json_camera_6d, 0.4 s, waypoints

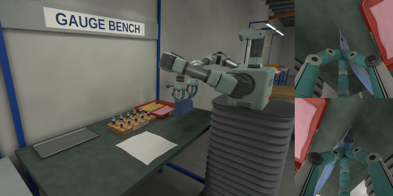R 353 -18 1411, -6 95 32, 74 26 -62, 4, tips 0 -8 147, 8 7 147, -9 7 147. L 218 22 1263, -6 94 32, -74 -26 62, 5, tips 0 8 146, 9 -8 147, -9 -7 147. Base. Camera 1372, 0 -97 -26
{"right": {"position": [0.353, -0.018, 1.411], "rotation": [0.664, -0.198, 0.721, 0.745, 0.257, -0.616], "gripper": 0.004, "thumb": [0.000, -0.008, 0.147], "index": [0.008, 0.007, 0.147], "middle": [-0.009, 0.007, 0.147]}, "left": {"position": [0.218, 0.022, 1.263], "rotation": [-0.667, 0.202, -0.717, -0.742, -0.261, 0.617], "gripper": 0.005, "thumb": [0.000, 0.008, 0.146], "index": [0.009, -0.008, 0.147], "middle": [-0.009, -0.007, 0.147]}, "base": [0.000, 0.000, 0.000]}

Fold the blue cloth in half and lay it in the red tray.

{"right": {"position": [0.315, -0.008, 1.448], "rotation": [0.664, -0.203, 0.720, 0.740, 0.319, -0.592], "gripper": 0.000, "thumb": [0.000, -0.002, 0.144], "index": [0.009, 0.005, 0.146], "middle": [-0.008, 0.004, 0.147]}, "left": {"position": [0.180, 0.032, 1.301], "rotation": [-0.668, 0.204, -0.716, -0.737, -0.319, 0.596], "gripper": 0.000, "thumb": [0.000, 0.002, 0.143], "index": [0.009, -0.005, 0.147], "middle": [-0.008, -0.005, 0.147]}, "base": [0.000, 0.000, 0.000]}
